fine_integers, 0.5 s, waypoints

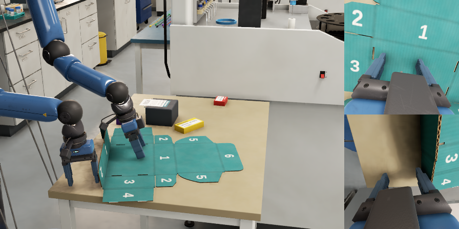R 403 -202 22, 10 2 -99, 96 25 11, 72. L 514 47 19, 31 8 -95, 25 -97 0, 80. Base. Camera 949 -1414 746, -20 91 -37, 98 21 -1
40285,-20228,2231,18845,24244,1277,7172,51406,4709,1856,-30368,-3932,-4959,7986,0,0,0

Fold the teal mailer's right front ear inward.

45895,-17444,2056,18956,24399,950,7182,51229,4760,929,-30444,-3891,-4798,7982,10,3,-1
